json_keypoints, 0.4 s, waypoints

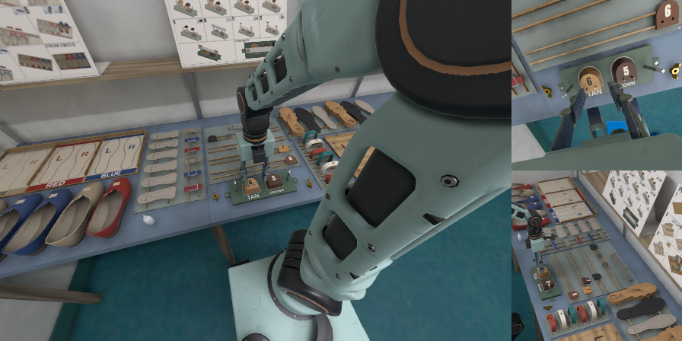R 345 29 84, 1 0 -100, 0 -100 0, 53. Base. Camera -6 116 552, 62 -16 -77, -25 -97 0
{"arm": {"points": [344.2, 29.4, 203.8, 344.8, 66.1, 83.8, 345.0, -7.3, 83.7]}, "base": [0.0, 0.0, 0.000]}

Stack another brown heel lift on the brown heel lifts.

{"arm": {"points": [415.1, -111.2, 192.2, 415.3, -74.7, 72.2, 415.6, -148.1, 72.3]}}
